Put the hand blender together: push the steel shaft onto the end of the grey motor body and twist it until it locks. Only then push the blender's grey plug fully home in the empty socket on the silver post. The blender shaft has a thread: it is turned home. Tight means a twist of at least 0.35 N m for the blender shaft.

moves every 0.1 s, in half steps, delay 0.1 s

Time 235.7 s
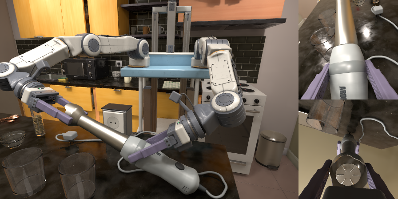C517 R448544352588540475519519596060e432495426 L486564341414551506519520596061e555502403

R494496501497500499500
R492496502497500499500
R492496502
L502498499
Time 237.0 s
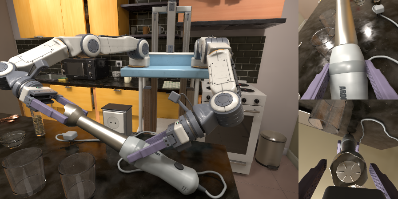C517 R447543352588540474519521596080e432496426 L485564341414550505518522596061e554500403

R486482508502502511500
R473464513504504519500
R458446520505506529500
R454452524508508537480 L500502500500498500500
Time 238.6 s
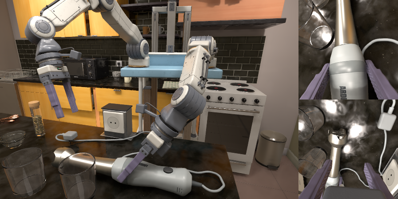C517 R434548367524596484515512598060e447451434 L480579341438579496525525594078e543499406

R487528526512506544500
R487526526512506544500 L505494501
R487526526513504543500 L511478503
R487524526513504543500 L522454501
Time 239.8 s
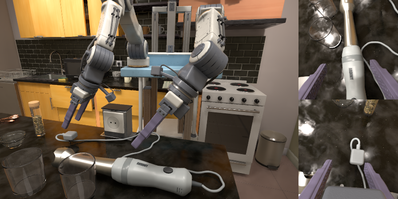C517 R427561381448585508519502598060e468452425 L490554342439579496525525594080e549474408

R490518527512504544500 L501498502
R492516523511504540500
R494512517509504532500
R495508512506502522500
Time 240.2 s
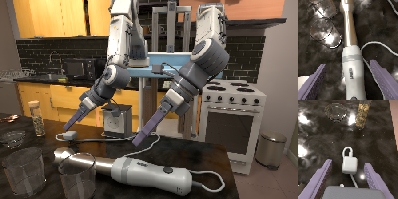C517 R426565385429568515521500598060e474461420 L491554342439579496525524594080e549473408

hold
R499500503 L500500500
hold
hold
R497514502500502500500
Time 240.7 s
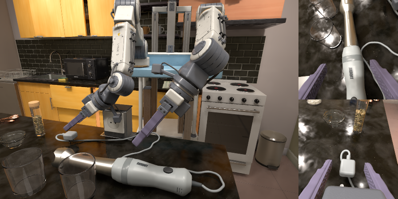C517 R425565386424563517522500598060e476465418 L490554342439579496525524594080e549473408

R490530503
R481546507
R476554507500502500500
R475550508
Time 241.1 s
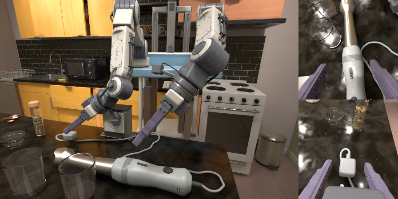C517 R424569387424563517523500597060e475468416 L491554342439579496525524594080e549473408

R478540506
R483524503
R492512502
hold
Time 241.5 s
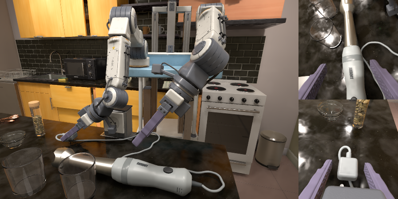C517 R420577388424563518523500597060e472474414 L491554342439579496525524594080e549473408

R500500500500500500460
R500500500500500500460
R500500500500500500460
R500500500500500500490
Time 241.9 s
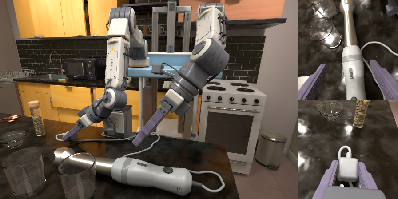C517 R420577388424563518523500597035e472475414 L490554342439579496525524594080e549473408

R500500500500500500490
R500500500500500500490
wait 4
R502480499
R503462498502498496500
R510454494506490487500
R516464488513482479500
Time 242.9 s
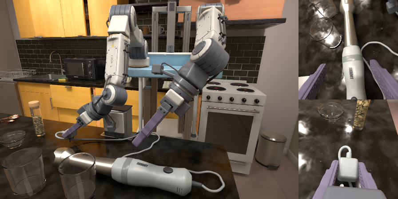C517 R420574388425563518522499597035e472472415 L491554342439579496525524594080e549473408

R523480484516476472500
R527494482519474468500
R527500482518472467500
R527502482519472466500
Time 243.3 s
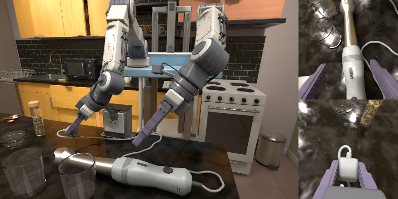C517 R424571385434574515508487599035e471465418 L491554342439579496525524594080e549473408

R527500482519472468500
R529502483519472468500
R530502485518472467500
R530500487519472466500
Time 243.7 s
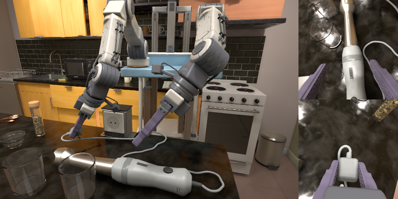C517 R429571382447584514487476596035e469462420 L491554342439579496525524594080e549473408

R530500487519472466500
R530500487520472467500
R531500489519472468500
R530500492519472468500
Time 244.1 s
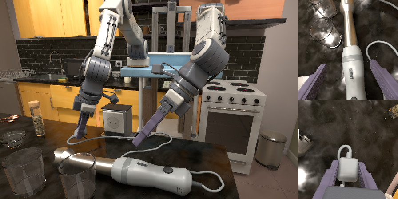C517 R434571380462591516467470589035e467461421 L490554342439579496525524594080e549473408

R530500492519472466500
R530500492519472466500
R531498494519472466500
R532498495519472468500
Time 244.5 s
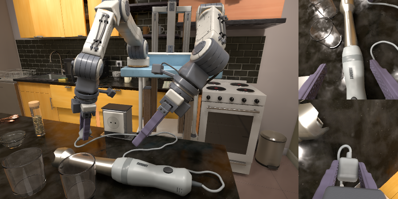C517 R439571378478595522447469579035e465463420 L490554342439579496525524594080e549473408

R531498498519472468500
R532498500519472468500
R532498502519472466500
R533496504519472466500
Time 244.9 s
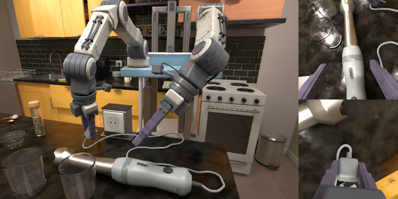C517 R445571378491595530429473565035e463468418 L490554342439579496525524594080e549473408

R532496507519472466500
R533496509520472467500
R534496510519474468500
R535496512519474468500
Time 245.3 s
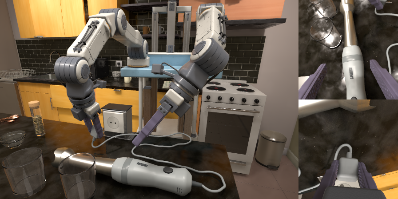C517 R450570379504591541415482549035e462475416 L491554342439579496525524594080e549473408

R534494515518474467500
R532494516519474468500
R526494513516478472500
R520496511511482480500
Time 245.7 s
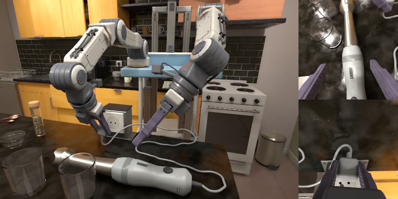C517 R456569381514584552406495533035e462484414 L490554342439579496525524594080e549473408

R513498506507490489500
hold
hold
hold
